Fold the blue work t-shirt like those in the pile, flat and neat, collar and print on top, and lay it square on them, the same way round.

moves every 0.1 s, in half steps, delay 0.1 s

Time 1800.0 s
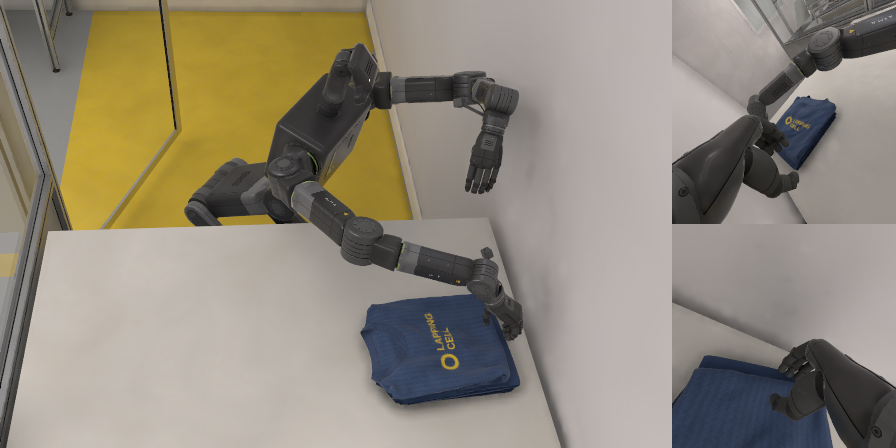C549 R636891506490599502598510486034t515522624i521571625m504571625r488572622l472574609e542840529 L615833578496599487528514595040t515481624i521426626m504426625r487425622l472424610e624830672

R499510502500496500500
R499518502498496499500
R500524503498494499500
R499526504498494499500
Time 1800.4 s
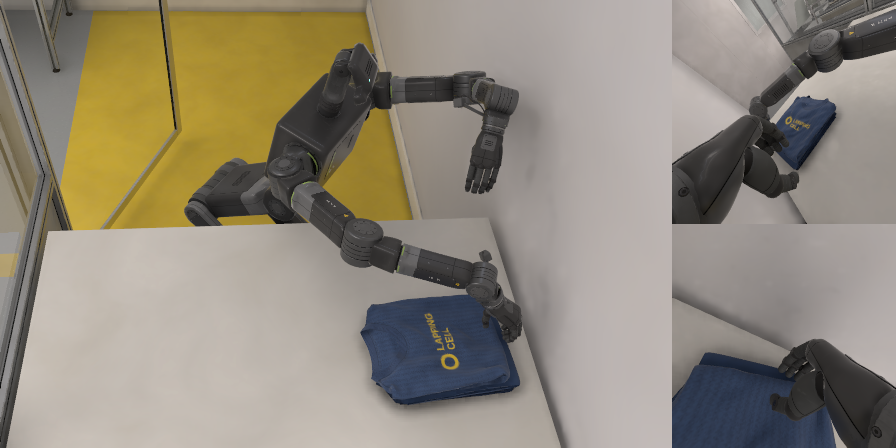C549 R636894505490599501599510488034t515522624i521571625m504571625r488572622l472574609e542841529 L615833578496599487528514595040t515481624i521426626m504426625r487425622l472424610e624830672

R499524504500494500500
R498522503500494500500
R499518502
R499512502500496497500
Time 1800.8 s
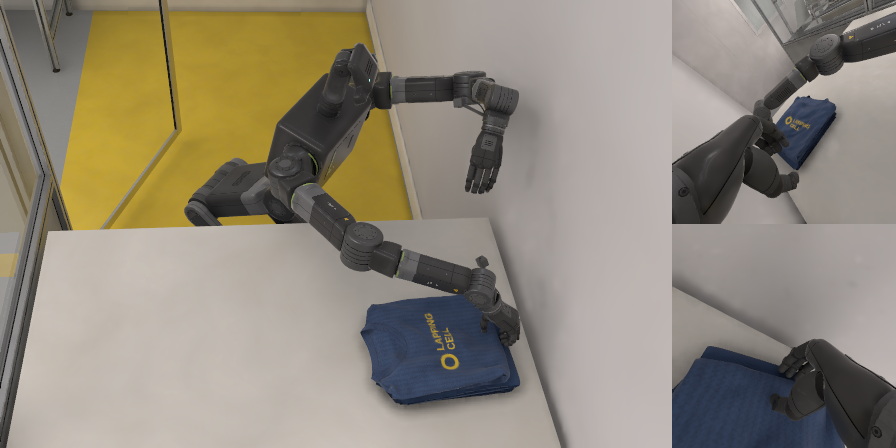C549 R636899506490600500599510493034t515522624i521571625m504571625r488572622l472574609e542845529 L615833578496599487528514595040t515481624i521426626m504426625r487425622l472424610e624830672

R499506502
hold
R498498503
hold
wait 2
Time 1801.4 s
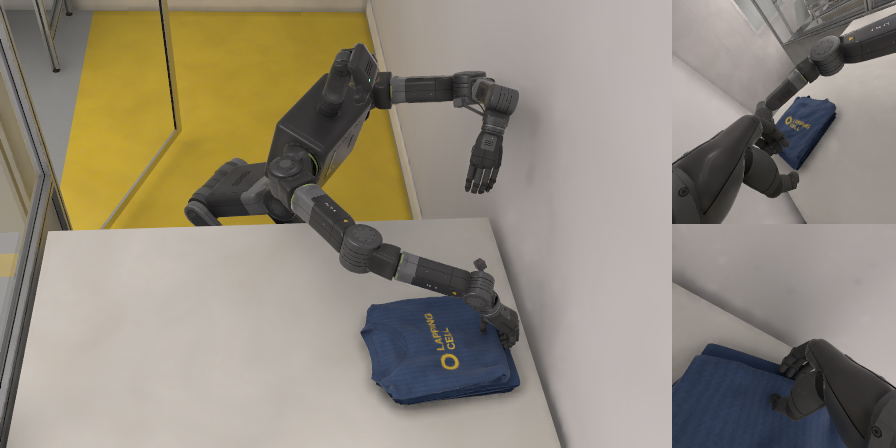C549 R636901506491600500599509494034t515522624i521571625m504571625r488572622l472574609e542846528 L615833578496599487528514595040t515481624i521426626m504426625r487425622l472424610e624830672

hold
hold
R498496503
hold
R498496503
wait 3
R498500503
hold
R498502503
R498502503
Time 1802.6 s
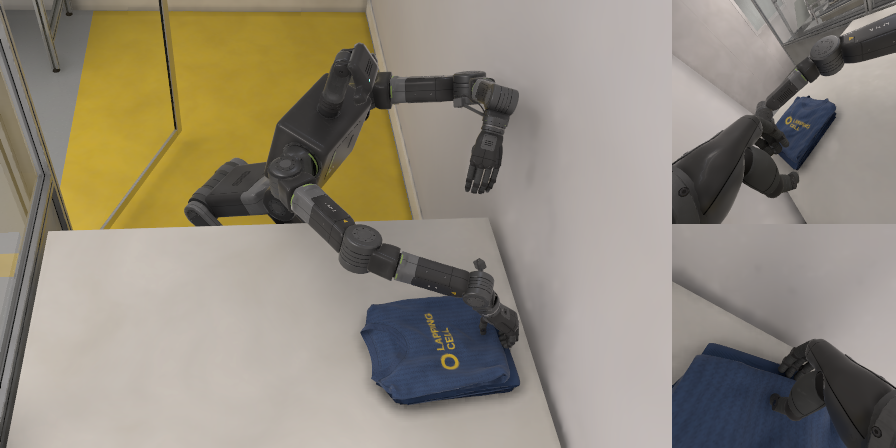C549 R636901506491600500599509494034t515522624i521571625m504571625r488572622l472574609e542846528 L615833578496599487528514595040t515481624i521426626m504426625r487425622l472424610e624830672

R498504503
hold
hold
Rt500500501
hold
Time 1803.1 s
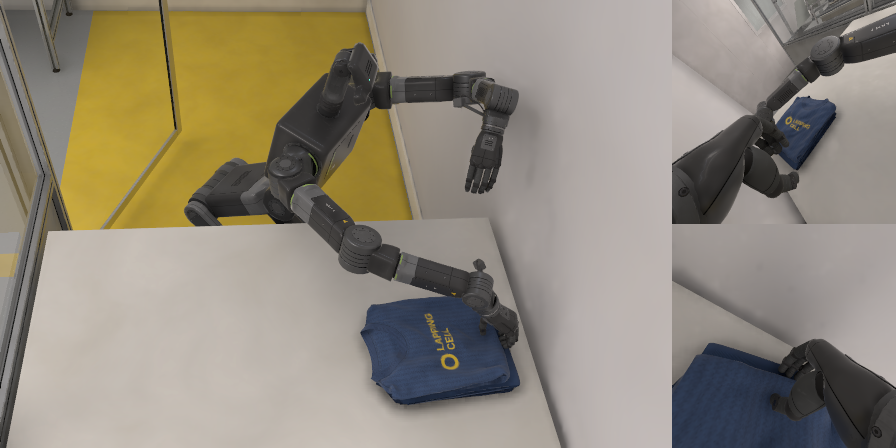C549 R636902506491600500599509494034t515522624i521571625m504571625r488572622l472574609e541846528 L615833578496599487528514595040t515481624i521426626m504426625r487425622l472424610e624830672

R496502502i501501501
hold
hold
R499504502
Ri500501500
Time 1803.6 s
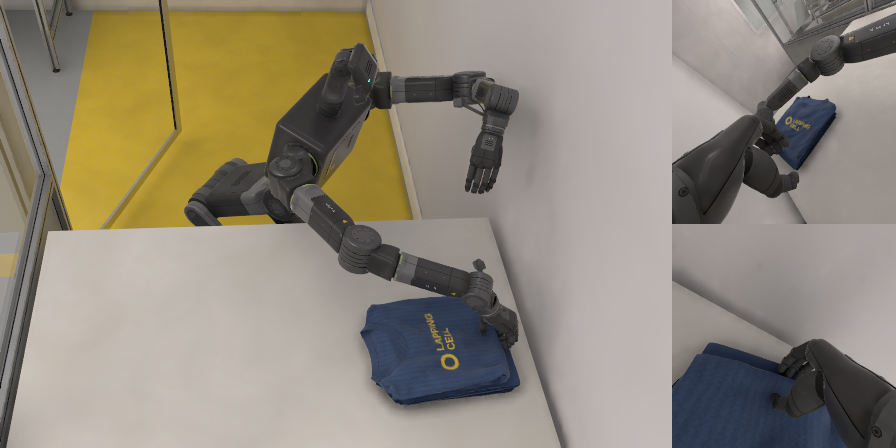C549 R636901506492600500599508494033t515523625i521571626m504571625r488572622l472574609e541846528 L615833578496599487528514595040t515481624i521426626m504426625r487425622l472424610e624830672

Rt500499500
hold
Rt500503500i499498500m500499500r500498500l500498500
Rt500506500i500495500m500495500r500495500l500495500
Rr500495500
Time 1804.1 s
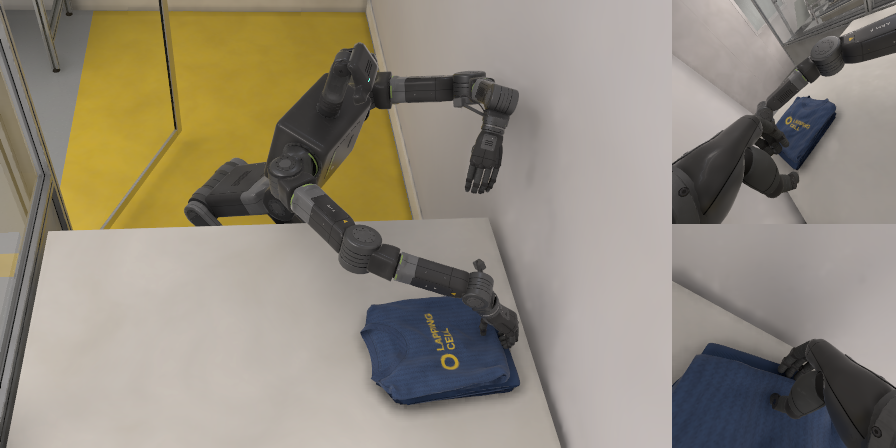C549 R636902506491600500599509494032t515523625i521570626m504571625r488571622l472573609e542847528 L615833578496599487528514595040t515481624i521426626m504426625r487425622l472424610e624830672

R498504503t500507499i500494500m500495500r500495500l500495500
Rt500503499i500494500m500495500r500495500l500495500 L499498502
R499506502i500494500m500495500r500495500l500495500
R499506502i500494500m500495500r500495500l500495500
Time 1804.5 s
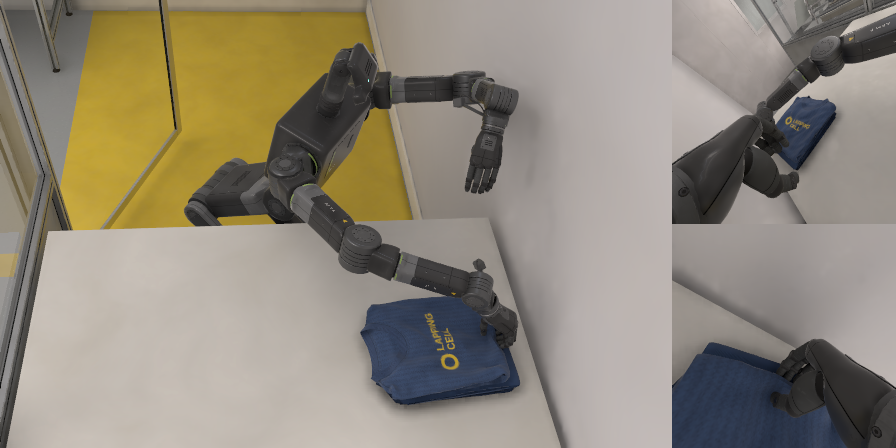C549 R636902506491600500599509494024t515525625i521563626m504564625r488564622l472566609e542847528 L615833578496599487528514595040t515481624i521426626m504426625r487425622l472424610e624830671

Ri500494500m500495500r500495500l500495500
Rt500502500i500494500m500495500r500495500l500495500
Ri500493500m500495500r500494500l500495500
Ri500493500m500495500r500494500l500494500
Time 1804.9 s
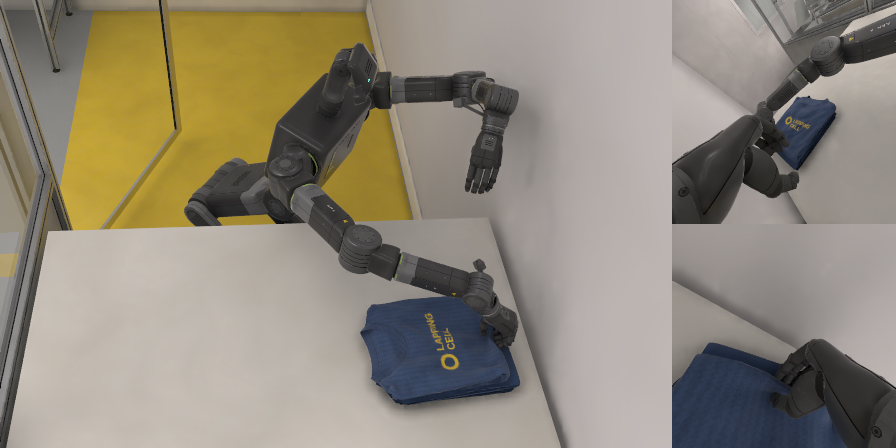C549 R636902506491600500599509494018t515524625i521556626m504558626r488558622l472560609e542847528 L615833578496599487528514595040t515481624i521426626m504426625r487425622l472424610e624830671

Ri500492499m500495500r500494500l500494500
Ri499493498m500494500r500494500l501494500
Rm500494500r500494499l501494500
Rm500494499r500495499
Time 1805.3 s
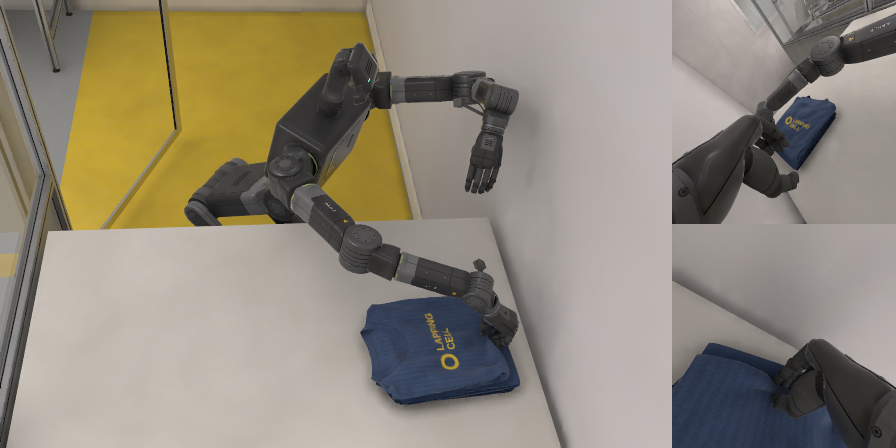C549 R636902506491600500599509494011t514524625i521548625m504552626r487551622l472553610e542847528 L615833578496599487528514595040t515481624i521426626m504426625r487425622l472424610e624830671

Rt502516497i500495498m500497498
Rt503529491i499489495m500495496
Rt505540485i498484492m501493495
R499504502
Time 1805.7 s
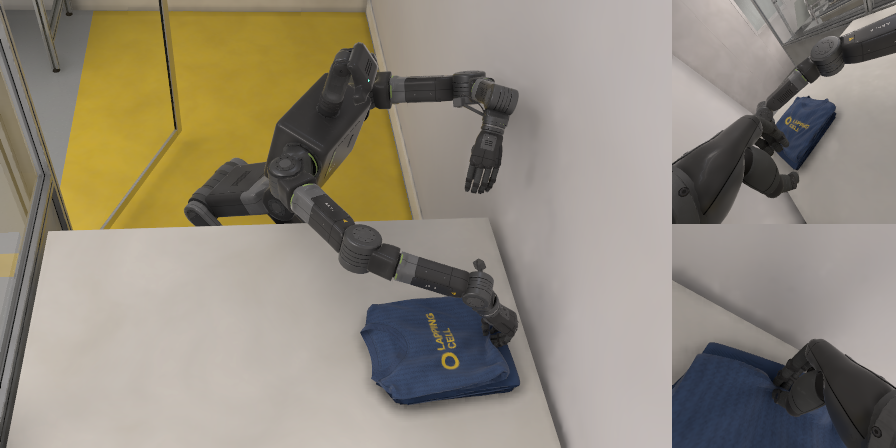C549 R636902506491600500599509494001t515530624i522546624m504548624r487547621l473549609e542847528 L615833578496599487528514595040t515481624i521426626m504426625r487425622l472424610e624830671

Rt504535485i497483491m501491496
R499506502
Rt504535485
hold
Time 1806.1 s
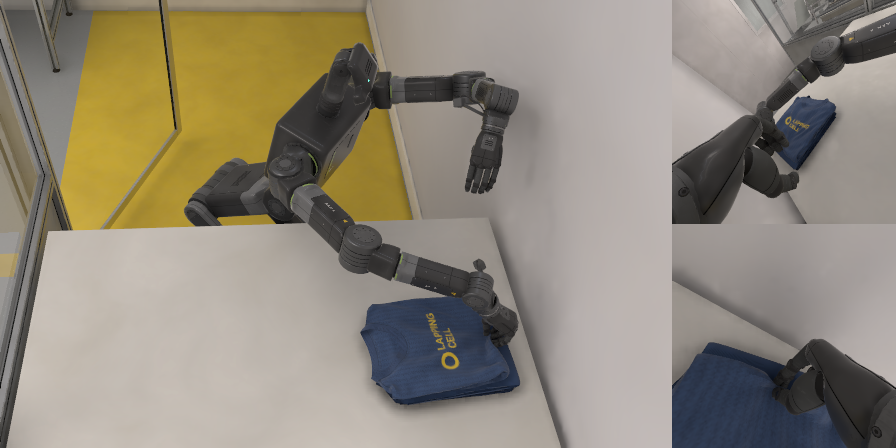C549 R636901506491600500599509494001t515532624i521547624m508548625r487547621l473549609e542847528 L615833578496599487528514595040t515481624i521426626m504426625r487425622l472424610e624830671

hold
Rt504535484m497490495
hold
hold
hold
R498504503
hold
R498506503
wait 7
R499502502
R499498502
R500494503
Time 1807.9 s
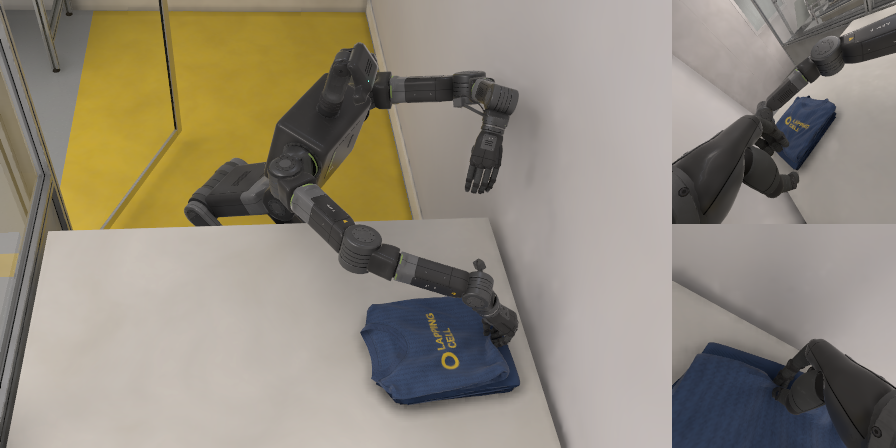C549 R636901506491600500599509494001t515532624i521547624m508548625r487547621l473549609e542847528 L615833578496599487528514595040t515481624i521426626m504426625r487425622l472424610e624830671

R500488503
R502486504500502500500
R504486505
R506490505
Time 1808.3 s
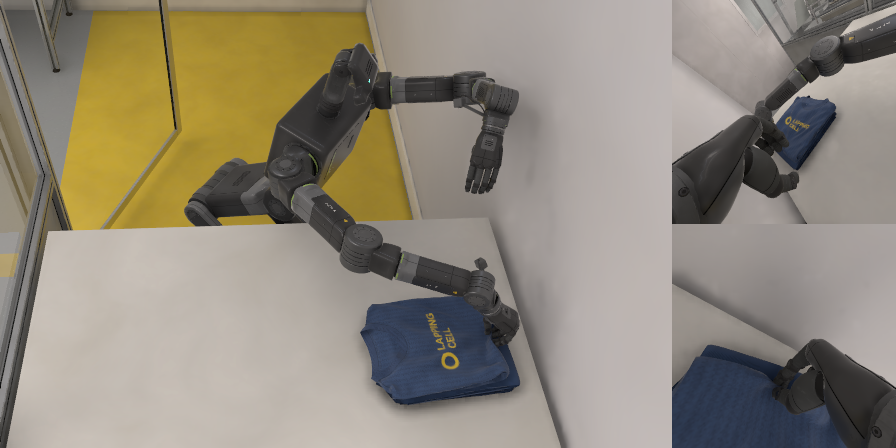C549 R636900506491600501599509493001t515532624i521547625m508548625r487547621l473549609e542846528 L615833577496599487528514595040t515481624i521426626m504426625r487425622l472424610e624830671

R509494504
R511496505
R513496507
R511498505
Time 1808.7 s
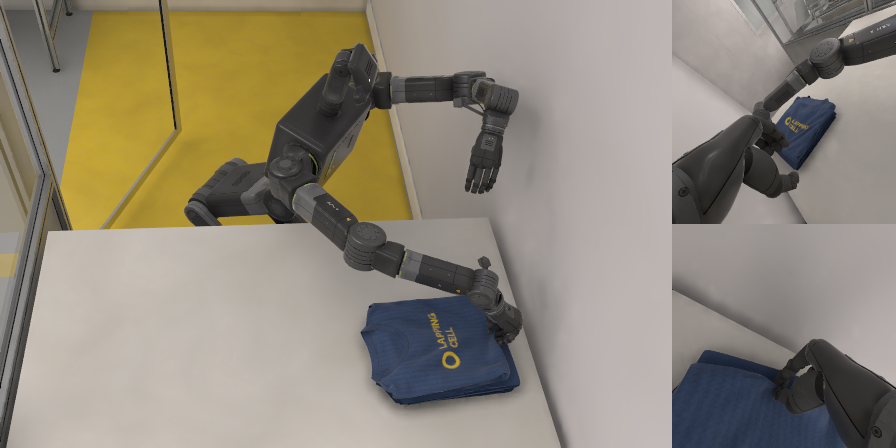C549 R638899506491600501599509493001t515532624i521547624m508548625r487547621l473549609e544846530 L615833578496599487528514595040t515481624i521426626m504426625r487425622l472424610e624830672

R508502506
R505506504
R502506504
R502504504
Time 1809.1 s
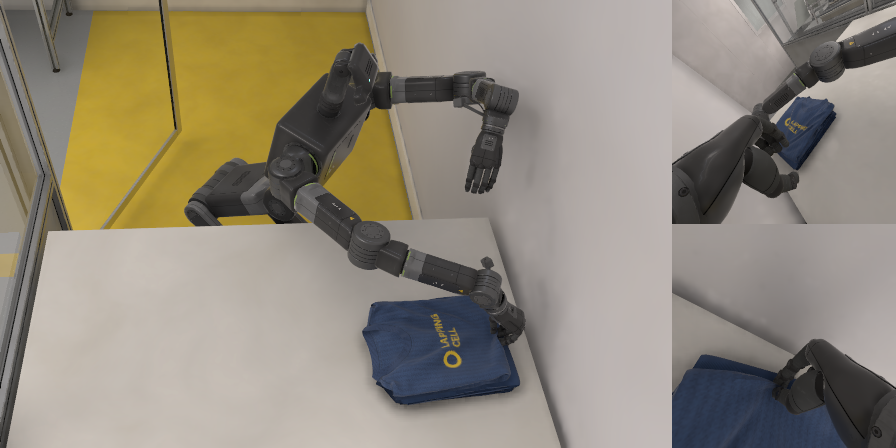C549 R640900506491600501599509493001t515532624i521547624m508548625r487547621l473549609e547847532 L615833578496599487528514595040t515481624i521426626m504426625r487425622l472424610e624830672

R500502503
hold
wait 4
Rt504533486i498484492m497491495r500501500l499501500
Rt502520493i500498498m497500498r499509501l498508501
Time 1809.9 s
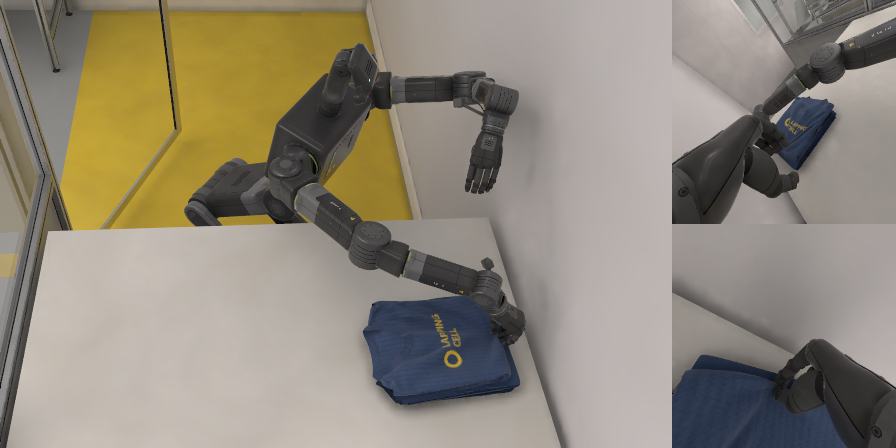C549 R641901506491600501599509493001t515532624i521547624m508548626r487547621l473549609e548848533 L615833578496599487528514595040t515481624i521426626m504426625r487425622l472424610e624830672

Rt500501499i500515502m497515500r499515501l498516501
Rt500490500i500523501m498518500r500524501l500523500
Rt500486501i499521500m499515499r501516500l501516499
R498498503i500512499m499511500
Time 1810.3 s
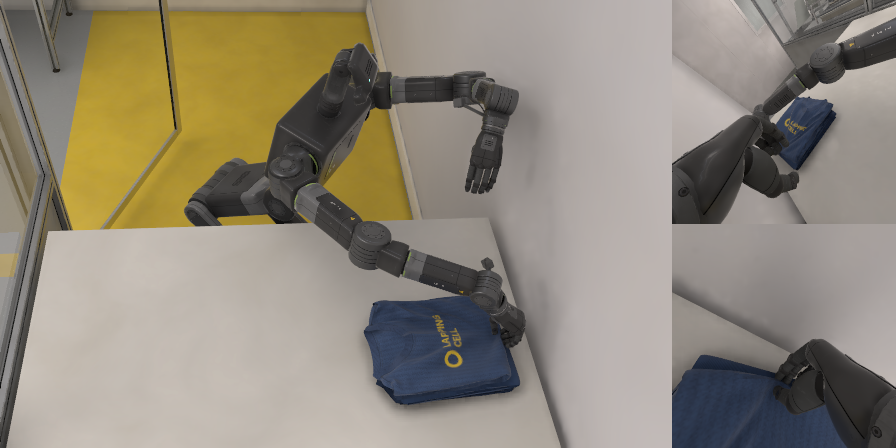C549 R641901506491600501599509493014t515532623i521560626m505561625r486563623l471565610e548848533 L615833578496599487528514595040t515481624i521426626m504426625r487425622l472424610e624830672

Rt500496500m500506500l501502499
hold
Rt500501500i500499500
hold
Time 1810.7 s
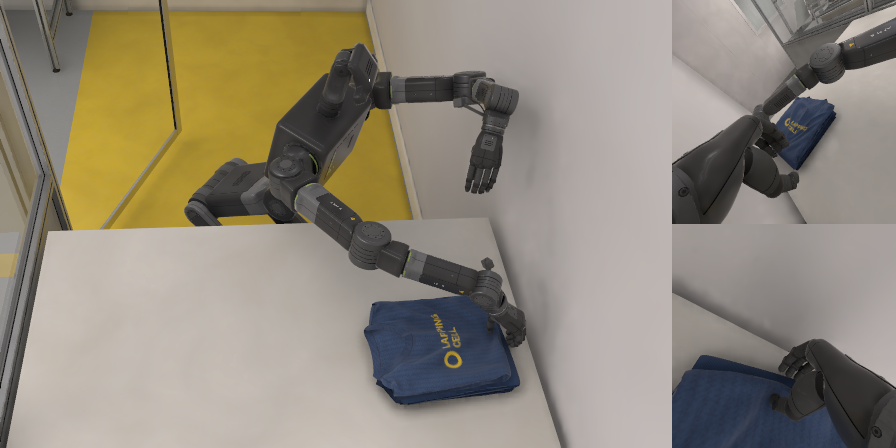C549 R641901506491600501599509493034t515522624i521571625m504572625r488571622l473573609e548848533 L615833578496599487528514595040t515481624i521426626m504426625r487425622l472424610e624830672

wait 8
R498496503
R498492503
R498486503
R498478503
R498472503500500497500
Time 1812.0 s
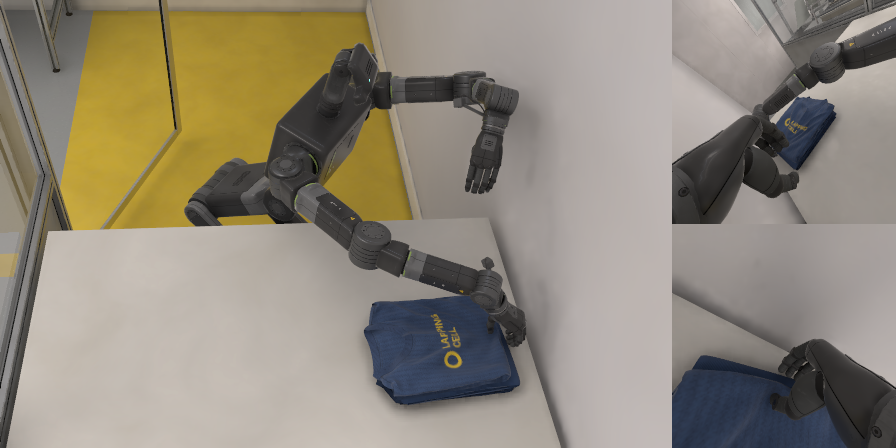C549 R641900506491600501599509493034t515523624i521571625m504572625r488571622l473574609e548848533 L615833578496599487528514595040t515481624i521426626m504426625r487425622l472424610e624830672

R496468502
R493464503500500497500
R492462504499502494500
R489460502499506492500
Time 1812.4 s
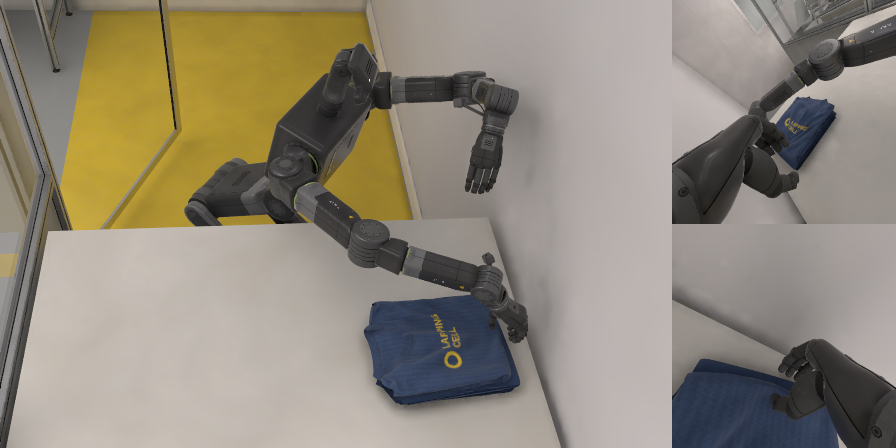C549 R640894506492600500599508493034t515523624i521571625m504572625r488571622l473574609e546845532 L615833578496599487528514595040t515481624i521426626m504426625r487425622l472424610e624830672

R480462500498512489500e460468473
R473460500497516488500e445464470
R463462503498516486500e437466467
R456462503498516486500
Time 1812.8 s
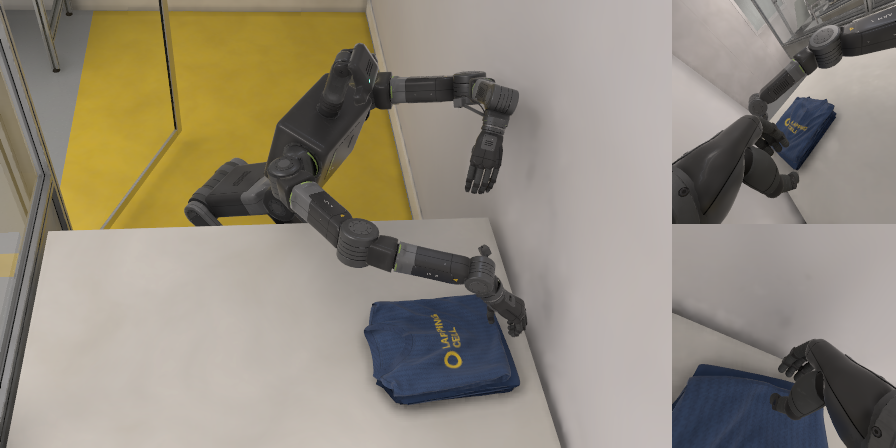C549 R637887506499600499599501486034t515523624i521571625m504572625r488571622l473574609e537839527 L615833578496599487528514595040t515481624i521426626m504426625r487425622l472424610e624830672

R452464502498516486500
R450468504498514489500
R455472504500512490500
R462478505499510492500
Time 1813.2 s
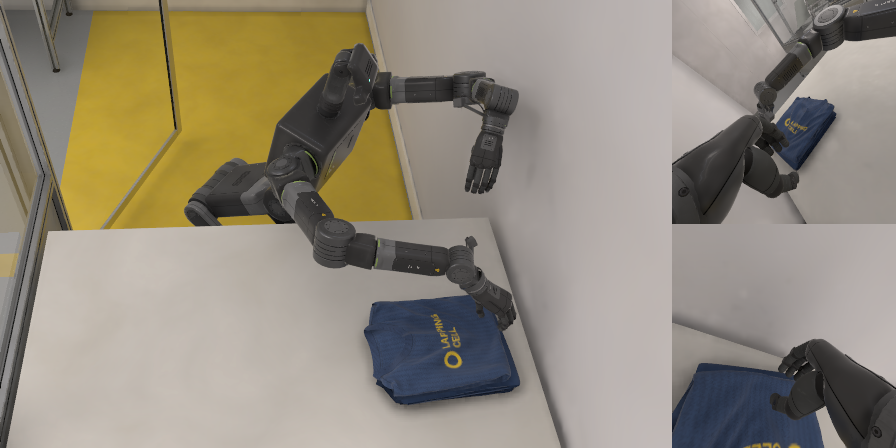C549 R629881506509600497596491475034t515523624i521571625m504572625r488571622l473574609e523833521 L615833578496599487528514595040t515481624i521426626m504426625r487425622l472424610e624830671

R472484502499508494500
R480488503500504497500
R489492502
hold
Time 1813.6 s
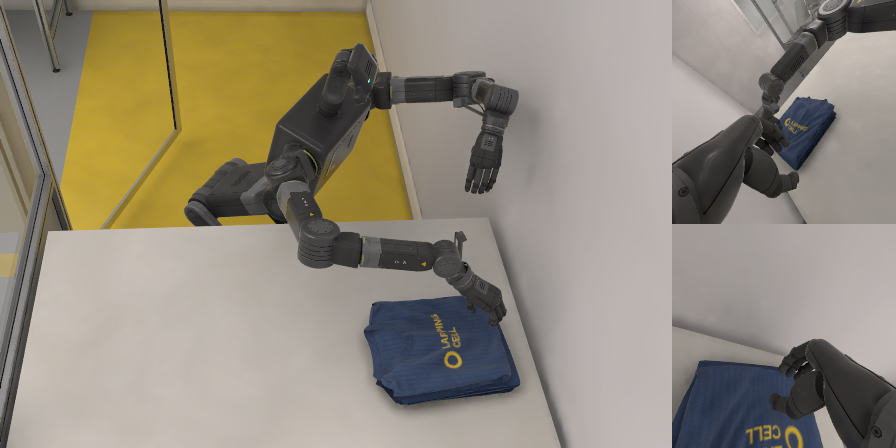C549 R623877506513599496594486470034t515523624i521571625m504572625r488571622l473574609e515831519 L615833577496599487528514595040t515481624i521426626m504426625r487425622l472424610e624830671

hold
hold
Rt502501500i500503501
Rt523512499i501518500m500509503r500503500l500501500
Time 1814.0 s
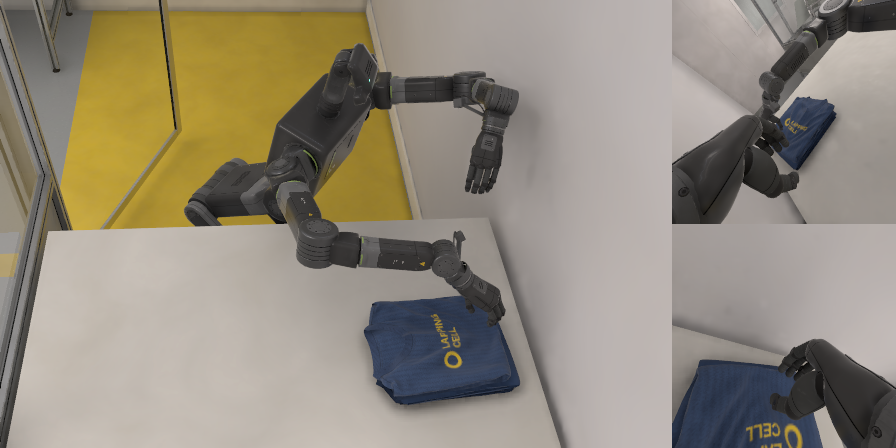C549 R623877506513599496594486470034t515523624i521571625m504572625r488571622l473574609e514831519 L615833577496599487528514595040t515481624i521426626m504426625r487425622l472424610e624830671

Rt545532488i503544493m499536503r499516501l497508500
Rt548550472i504555482m500558493r497547494l494520497
Rt525559458i504546477m500564477r496561481l490536486
Rt494552460i502524484m501540480r496550476l491535481
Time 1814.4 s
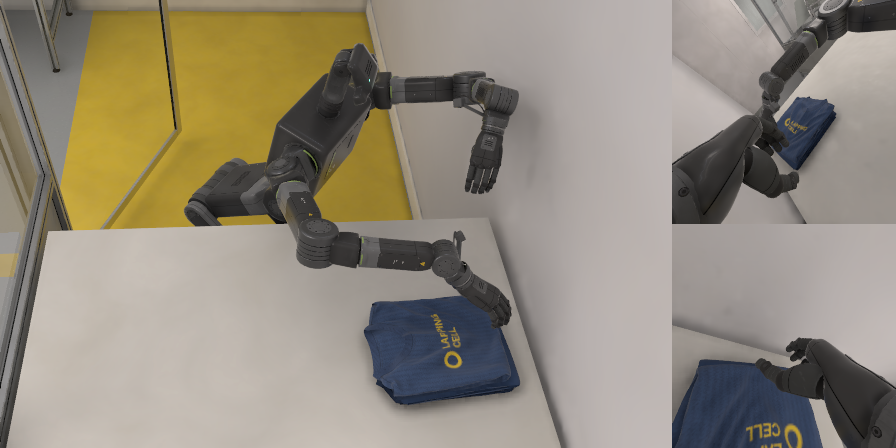C549 R623877506513599496594487470045t567562606i524623614m504621625r485606621l468589607e514831519 L615833577496599487528514595040t515481624i521426626m504426625r487425622l472424610e624830671

Rt487531476i501510492m501520484r498521486l495523485
Rt494512490i501507492r499509492l498508493
Rt496504499i501505494m500501498r500505495l499506493
R500500500t496501501m500504495
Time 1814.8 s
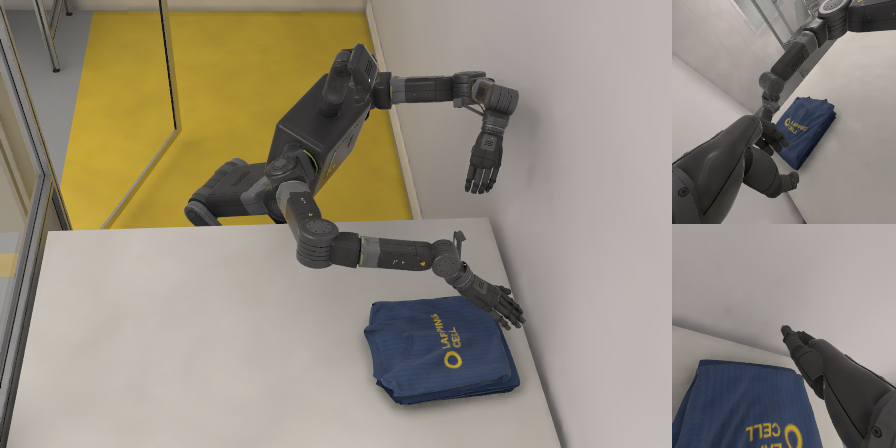C549 R623877506513599496594487470028t560602574i526641599m505649608r482642600l461618590e514831519 L615833577496599487528514595040t515481624i521426626m504426625r487425622l472424610e624830671

R502504497500502497500t496502500
R505510489498504496500t494503500
R508516481496506495500
R510524475496506492500t497501500
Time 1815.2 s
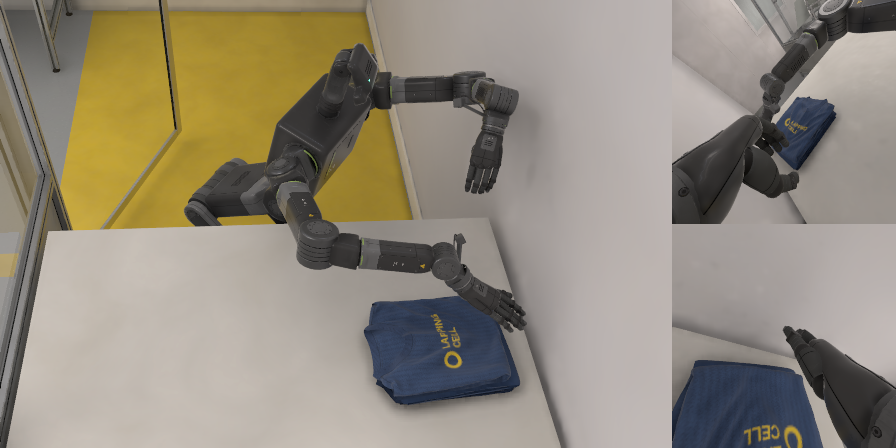C549 R623879504515599495594485469027t554604575i527643597m505650607r483645597l460623585e515832518 L615833578496599487528514595040t515481624i521426626m504426625r487425622l472424610e624830671

R514532471495508489500t502499500e511514498
R517538466494510488500e512514501
R517542466494510488500
R517544466495510486500
